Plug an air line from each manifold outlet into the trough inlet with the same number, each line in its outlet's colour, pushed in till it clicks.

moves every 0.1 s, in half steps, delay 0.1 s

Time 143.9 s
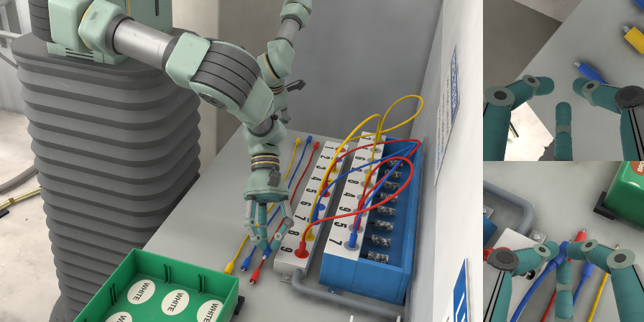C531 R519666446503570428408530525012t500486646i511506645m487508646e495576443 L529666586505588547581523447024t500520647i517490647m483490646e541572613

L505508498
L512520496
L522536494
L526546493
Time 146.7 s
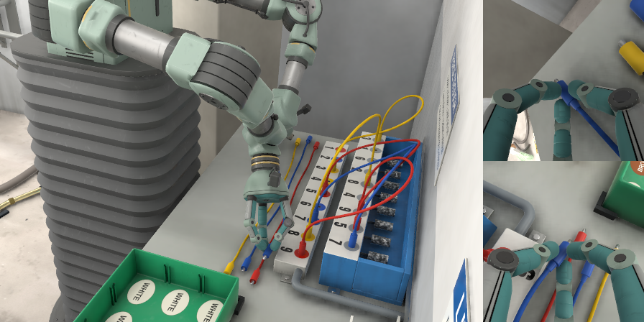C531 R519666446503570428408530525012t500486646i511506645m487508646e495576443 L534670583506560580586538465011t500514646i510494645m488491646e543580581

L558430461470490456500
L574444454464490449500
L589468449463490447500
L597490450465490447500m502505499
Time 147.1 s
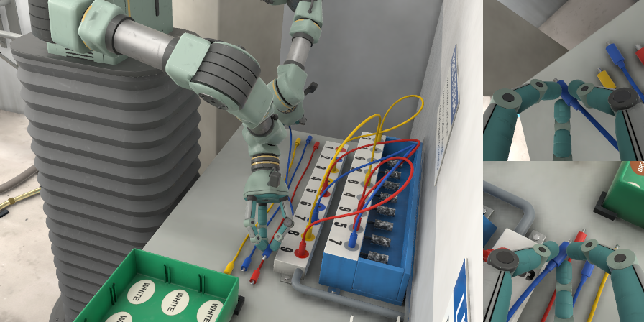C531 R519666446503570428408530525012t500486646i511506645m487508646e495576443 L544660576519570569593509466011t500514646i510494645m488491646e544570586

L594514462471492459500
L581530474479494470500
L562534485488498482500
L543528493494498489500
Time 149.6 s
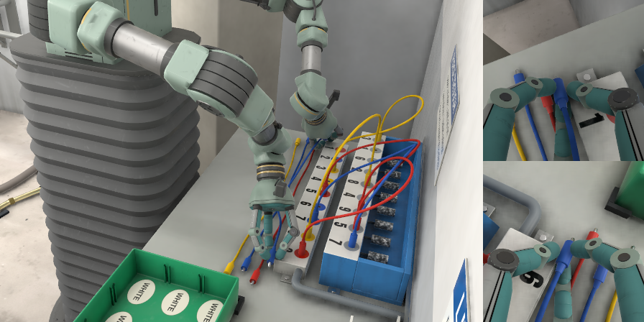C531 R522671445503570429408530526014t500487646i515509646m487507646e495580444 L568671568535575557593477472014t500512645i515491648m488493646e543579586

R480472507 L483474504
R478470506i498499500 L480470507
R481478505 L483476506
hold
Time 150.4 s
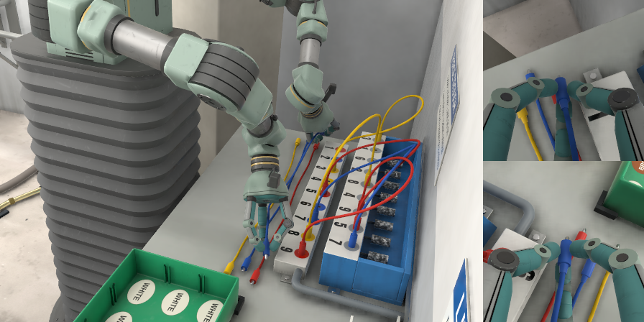C531 R519667446504570429408530525013t500487646i514508646m487507646e494576443 L565666568535575556593478472013t500513646i514492647m488494646e544575588

hold
hold
hold
R500474500509502510500 L498474499500500511500
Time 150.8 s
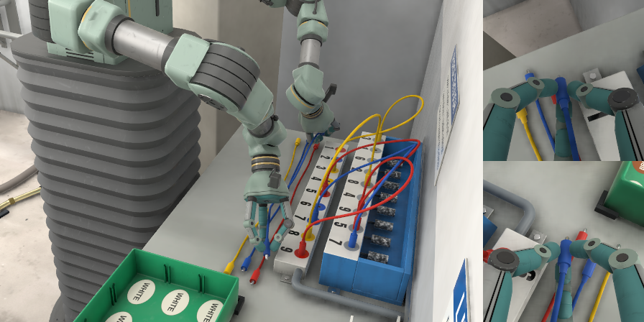C531 R519667446504570429408530525013t500487646i514508646m487507646e494576443 L565667568535575556593478471013t500513646i514492647m488494646e544575588

R504448500521506523500 L501448498499500525500
R512410498535510542500 L503412497497500546500
R513386499546514552500 L503388497494500558500
R519372501554518553500 L507374494490498563500
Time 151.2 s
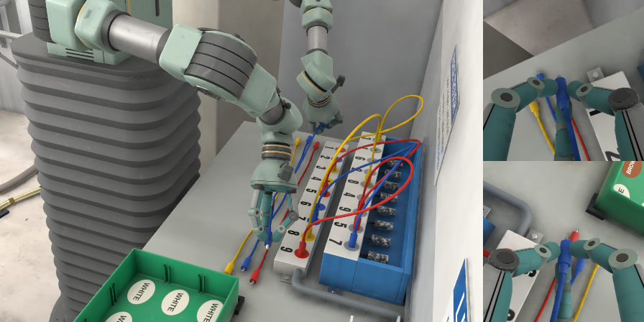C531 R520655446485580442406507533013t500487646i514508646m487507646e492566437 L565655568518581555596498472013t500513646i514492647m488494646e544565592

R523370502555524545500 L512370492486490559500
R535376503548536521500 L524378484476472538500
R549384500536552495500 L537384476471452514500
R558392499525566475500 L547392473467436496500
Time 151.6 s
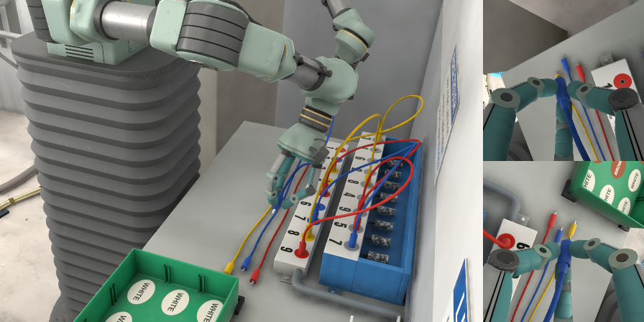C531 R526634447463589472415480549013t500487646i514508646m487507646e489554434 L568634565490589545597520483013t500513646i514492647m488494646e544553596

R562398501519572467500 L553396469465428486500
R564412517516566463500e485492483 L557410454463426479500
R567428542514558458500e493500491 L559426431465430473500
R572450573509544454500e502514501 L563450406468434466500
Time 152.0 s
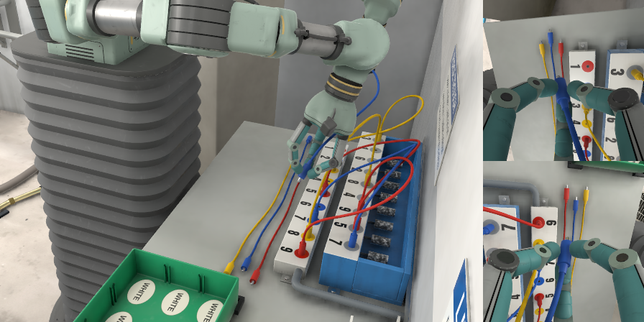C531 R538619450476597495437489577013t500487646i514508646m487507646e485550430 L578619557486597519597510522013t500513646i514492647m488494646e543549600

R572470597506532451500e511518511 L562470387470440460500
R560494616505520450500 L549494380472444457500
R540516627503514449500 L532516381473448455500
R521538633502508451500 L513536391476452456500
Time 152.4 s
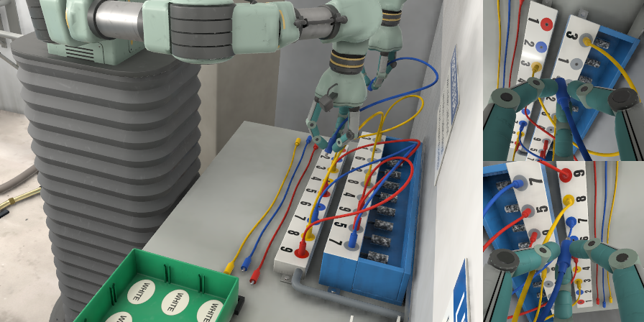C531 R550617468505600499449503586013t500487646i514508646m487507646e487554431 L589617536506600501584495554013t500513646i513492647m488494646e544553594

R506556627502504456500 L499550403479458460500
R499582596502500467500 L492560428484470470500
R497606563502500479500 L492570456488482482500
R496628531 L492576477495492491500
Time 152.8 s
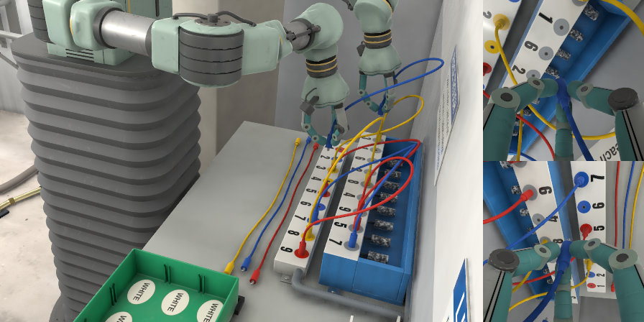C531 R552630486526597500451513586013t500487646i513508646m487507645e490566434 L589626523526596494570486570013t500513646i513492647m488494646e544561590

R496636516 L493580491
R496630505 L493580497
R495614502 L496576500498500499500
R495586502 L496564500
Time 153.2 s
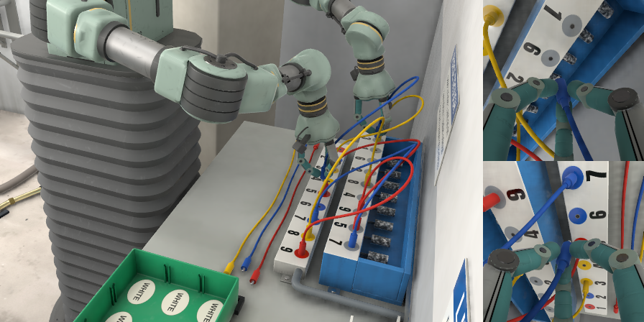C531 R552652488527596500452514587013t500487646i513508646m487507645e490581437 L589641521527596493569486571012t500513646i513492647m488494646e544571589

R496558500 L497548501
R496530500 L496526500
L496512500
hold
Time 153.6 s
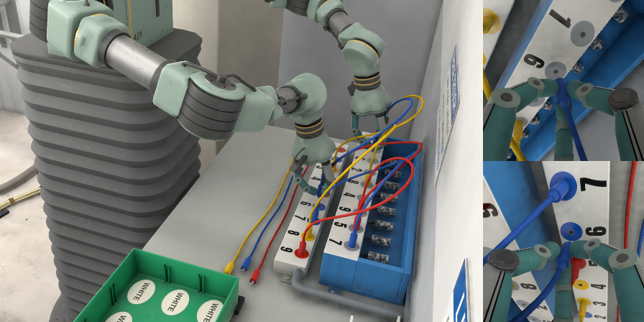C531 R551660488527596500452514587013t500487646i513508646m487507645e489586438 L589647521527596493569486571012t500513646i513492647m488494646e544575588

R498496499
hold
hold
hold
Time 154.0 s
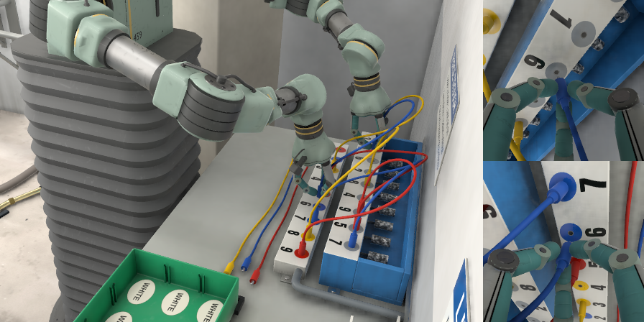C531 R551660488527596500452514587013t500487646i513508646m487507645e489586438 L589648521527596493569486571012t500513646i513492647m488494646e544575588

hold
hold
hold
hold
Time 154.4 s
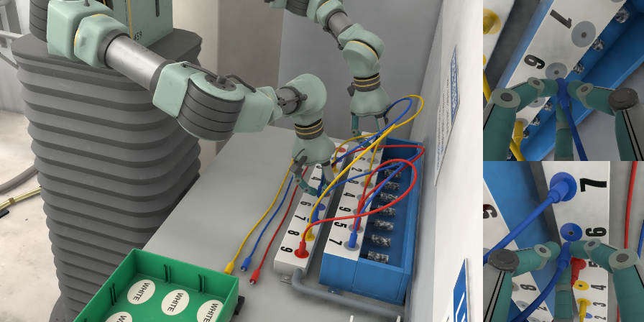C531 R552660488527596500452514587013t500487646i513508646m487507645e489586438 L589648521527596493569486571012t500513646i513492647m488494646e544575588

hold
hold
hold
hold
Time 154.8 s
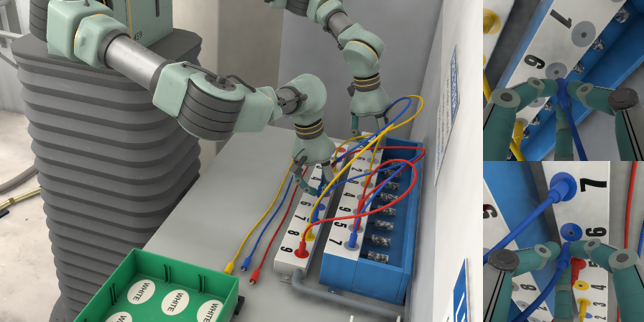C531 R552660488527596500452514587013t500487646i513508646m487507645e489586438 L589648521527596493569486571012t500513646i513492647m488494646e544575588

hold
R498504499 L497500501496500500500t500498499
R499510497 L500506500492500499500
R499520497 L500514500489500500500i498503499
R499522497 L500518500489500500500
R498522499 L499518502
